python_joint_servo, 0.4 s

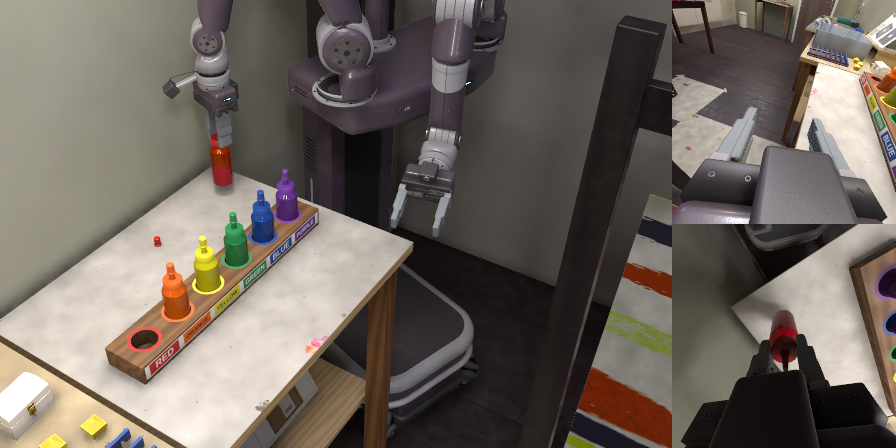R joints 124 14 17 133 0 16 147, -87 -405 142, 0 0 -100, 100 -2 0, 32. L joints -56 52 29 102 -1 -77 1, 346 -253 103, 52 -81 -27, -84 -54 1, 68. Torso joints 723. Base. Camera 1146 -1083 997, -61 49 -62, 63 78 0
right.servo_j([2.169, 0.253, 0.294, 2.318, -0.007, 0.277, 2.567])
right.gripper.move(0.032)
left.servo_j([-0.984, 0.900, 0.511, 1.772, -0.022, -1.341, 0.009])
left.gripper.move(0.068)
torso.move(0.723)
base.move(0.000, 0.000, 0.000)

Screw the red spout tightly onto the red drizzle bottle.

right.servo_j([2.091, 0.015, 0.151, 2.379, -0.010, 0.597, 2.016])
right.gripper.move(0.022)
left.servo_j([-0.985, 0.902, 0.511, 1.770, -0.021, -1.341, 0.009])
